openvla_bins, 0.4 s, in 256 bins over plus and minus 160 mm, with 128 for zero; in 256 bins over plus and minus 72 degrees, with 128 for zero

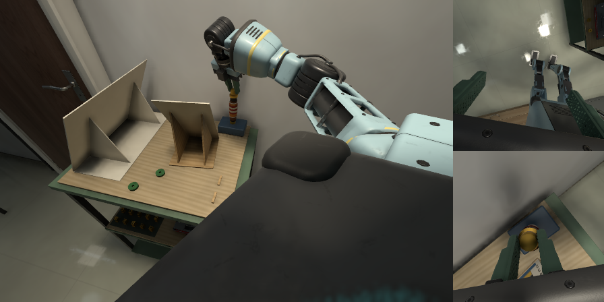R 28 -239 716, 23 47 85, 76 46 -45, 24. L -312 198 41, 0 70 71, 70 -51 50, 110. Base. Head -46 46. Camera 556, 0 -70 -71

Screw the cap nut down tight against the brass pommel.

128 128 128 127 157 158 34 128 128 128 128 128 128 255 128 128 128 128 128
